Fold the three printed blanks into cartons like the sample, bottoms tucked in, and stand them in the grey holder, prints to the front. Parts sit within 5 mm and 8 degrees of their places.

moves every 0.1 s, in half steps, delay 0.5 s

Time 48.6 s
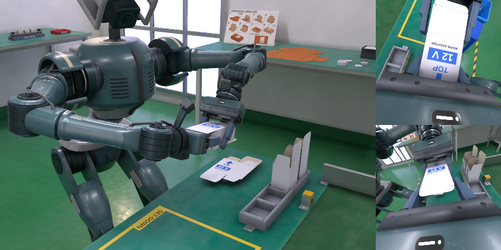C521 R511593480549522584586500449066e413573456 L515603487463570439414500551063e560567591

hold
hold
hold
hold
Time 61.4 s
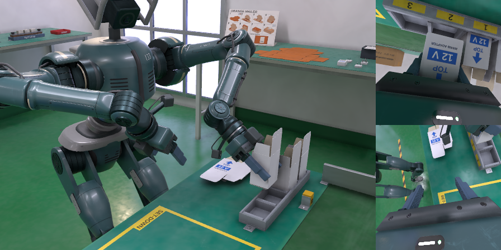C521 R490605475539577552580500440080e395556459 L559622476566558452559500581063e543554565

L498530501
L500518500
L500510500500500500504
hold
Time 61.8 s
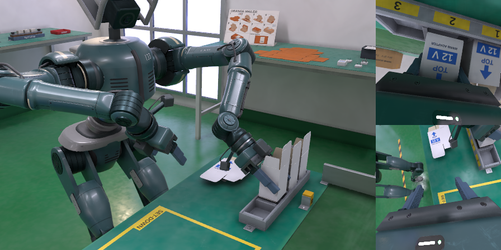C521 R490605475539576552580500440080e395556459 L563629474566558452559500581063e543560564

hold
hold
hold
hold
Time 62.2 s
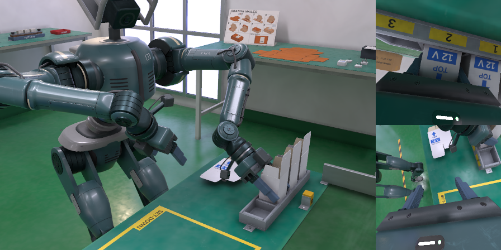C521 R490605475539576552580500440080e395556459 L563634475566558452559500581063e543563563

L494494502
L485488507
L469472522
L450456537
L439440549498496504500
L436436555496490511500e503442529
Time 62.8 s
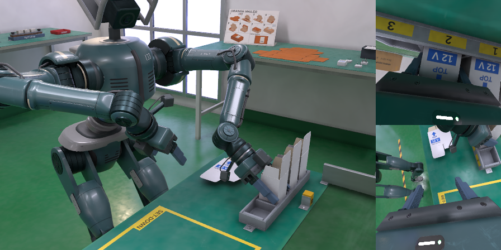C521 R490605475539576552580500440080e395556459 L563634475566558452559500581067e543562563

L453438559489478528500e512448542
L465442561484466543540
L480448557482460552540
R503502503 L486454551480458554540
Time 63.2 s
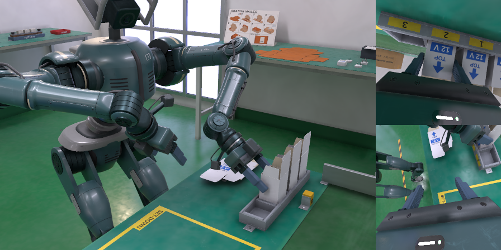C521 R490605475539576552580500440080e395556459 L553625482565559452558501581067e544554567

R512508514 L489456549480456554533
R525514529 L488456547482456555500
R541524551 L489454546480458554500
R558534571 L488454544480458554500
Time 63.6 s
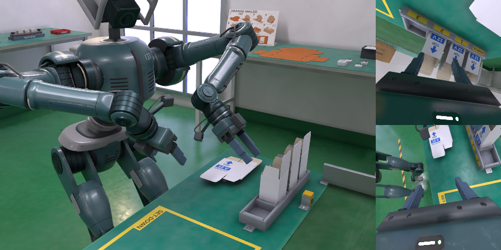C521 R490605475539576552580500440080e395556459 L545611495555573460531527591082e548546578

R566538580498500501500e575494502 L488454544480458554500
R567540582e582492506 L488452544480458554500
R567540582e586496511 L488450544480458554500
R566542580e587502515 L487452543480458554500
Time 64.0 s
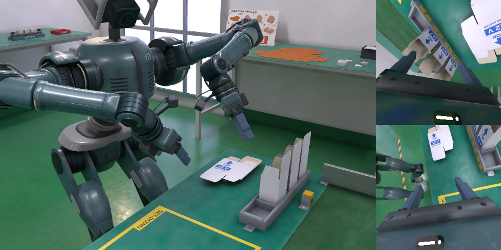C521 R495608481539576552580500440080e400556458 L543603504538585463493543590110e554545592

R561548571e584510518 L485462541482458552500
R551554559 L490474538483462548500
R529550533 L494504524489476530500
R509540511 L497528508
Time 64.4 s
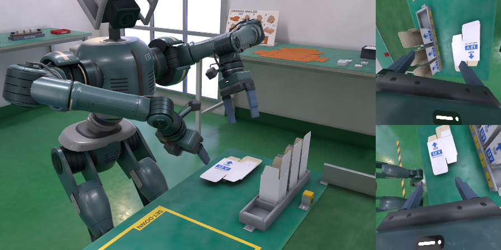C521 R510617499538577551580500440080e417555459 L540592514515590458449543574110e558547607

R499522498 L497524500
L500510500500500500500
hold
hold
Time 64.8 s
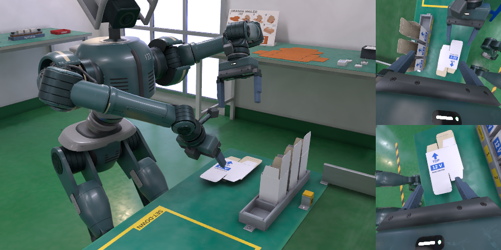C521 R520628512538577551580501440080e432558463 L538587522498586449420529552110e560552621

hold
hold
hold
R500512497500498500492
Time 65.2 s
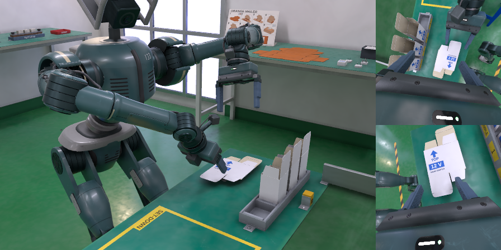C521 R520630512538577551580500440080e433560462 L538590522497586449419528552110e560553621

R502524496499496498500
R502536496500494500500
R500538494500494500500
R500530497
R500514500
R500504500
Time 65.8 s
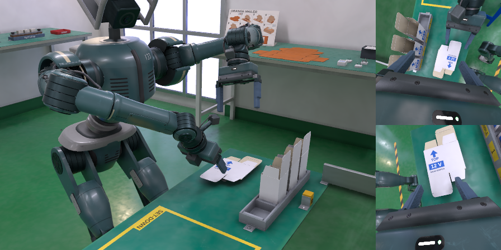C521 R520632511538577552581500441072e433562462 L538590522498586449419528552110e560553621

hold
R499502498500500500486
hold
R500500500
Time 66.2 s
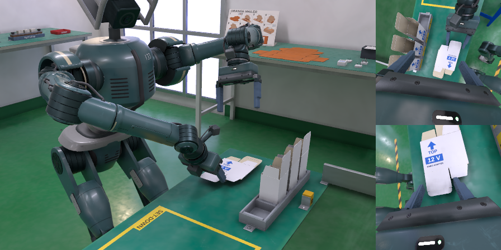C521 R520639510536577553582500443072e434566462 L538590522498586449419528552110e560553621

hold
R500498500
R500486500 L499496498497500500500
R500472500 L495490497
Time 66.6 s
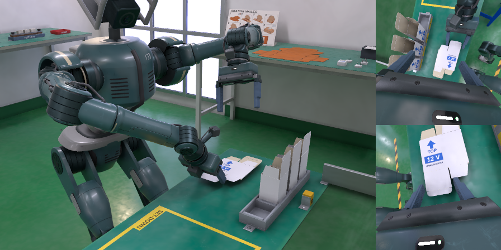C521 R520639510536577553582500443065e434567462 L538590522498586449419528552110e560553621

R498446491 L490478495493500501500e497488505
R495426478498500501500 L487470490487500500500
R488414458495498504500 L480464483482500500500
R481416440493496504500e465454499 L474464472479500500500
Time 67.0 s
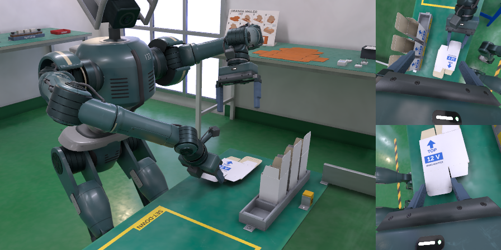C521 R520638510536577553582500443061e434566462 L538590522498586448419529551110e560553621

R479416429493496504500e466456500 L469476458477500501500
R477416427492496507500 L469488448477500501500
R477416427492494507500 L473498447479502503500
R477416427491494505500 L477502451480502501500
